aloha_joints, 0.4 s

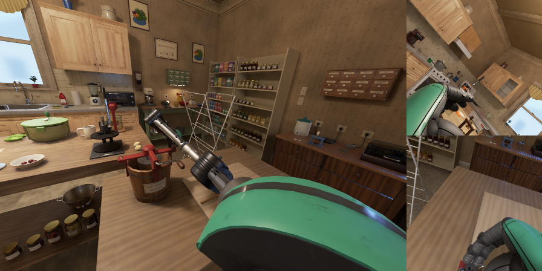R joints 67 45 -27 59 5 -107 110, 548 -604 1061, 31 -19 -93, -56 -83 -1, 11, tips 12 31 125, 23 56 125, 7 57 125, -10 43 56, -22 42 51. L joints 18 -4 13 134 13 -45 67, 528 256 1245, 84 -54 9, -51 -82 -25, 96, tips 15 12 123, 21 -106 124, 4 -106 125, -13 -107 122, -28 -104 102. Torso joints 282. Base. Head -60 18. Camera 74 -80 1386, 45 -82 -35, -86 -50 7
[0.309, -0.078, 0.222, 2.340, 0.227, -0.783, 1.165, 1.00, 0.015, 0.012, 0.123, 0.021, -0.106, 0.124, 0.004, -0.106, 0.125, -0.013, -0.107, 0.122, -0.028, -0.104, 0.102, 1.161, 0.786, -0.468, 1.023, 0.083, -1.875, 1.915, 0.11, 0.012, 0.031, 0.125, 0.023, 0.056, 0.125, 0.007, 0.057, 0.125, -0.010, 0.043, 0.056, -0.022, 0.042, 0.051, 0.282, 0.000, 0.000, 0.000, -1.048, 0.320]

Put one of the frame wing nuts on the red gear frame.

[0.310, -0.078, 0.221, 2.337, 0.227, -0.782, 1.165, 1.00, 0.015, 0.012, 0.123, 0.021, -0.106, 0.124, 0.004, -0.106, 0.125, -0.013, -0.107, 0.122, -0.028, -0.104, 0.102, 1.233, 0.723, -0.497, 0.899, 0.008, -1.901, 2.004, 0.00, 0.020, 0.043, 0.122, 0.023, 0.053, 0.124, 0.006, 0.052, 0.123, -0.010, 0.043, 0.056, -0.021, 0.041, 0.051, 0.282, 0.000, 0.000, 0.000, -1.046, 0.320]
